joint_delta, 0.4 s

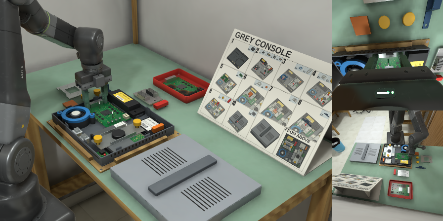R joints -26 24 99 0 56 -56, 454 122 22, 0 0 -100, 99 -14 0, 57. Torso joints 300. Base. Camera -286 -892 734, 63 58 -52, 68 -73 0

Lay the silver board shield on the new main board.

R500476479500545500500 B500500500
